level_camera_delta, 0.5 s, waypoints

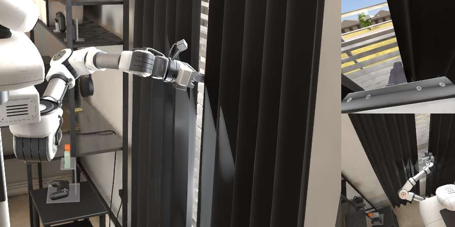R 140 423 1455, 93 27 24, 25 0 -97, 0. Camera 1742, 1 34 94, 100 -4 0

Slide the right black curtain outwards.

R546500396500500500501
